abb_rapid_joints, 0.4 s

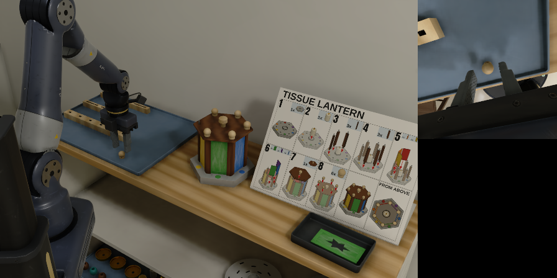R joints 26 28 108 0 44 10, 383 -157 48, 1 0 -100, -59 -81 0, 39. Torso joints 422. Base. Camera -862 -384 842, 85 -3 -53, -3 -100 1
MoveAbsJ [26.1,27.9,107.8,0.3,43.9,9.9], vmax, fine, tool0;
g_MoveTo 38.9;
Set_torso [421.9];
Set_base [0.0,0.0,0.0];

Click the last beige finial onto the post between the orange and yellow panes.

MoveAbsJ [26.0,31.3,109.0,0.3,39.3,10.4], vmax, fine, tool0;
